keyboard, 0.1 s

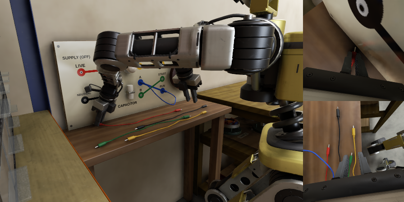R 172 234 823, 29 91 31, 73 0 -69, 26. L -243 314 776, -41 91 12, 30 0 95, 11. Base. Camera 329, -1 28 96, 100 3 0

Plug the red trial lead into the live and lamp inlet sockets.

R> a4 r2 s6 e1 L> r6 s5 q1 x11
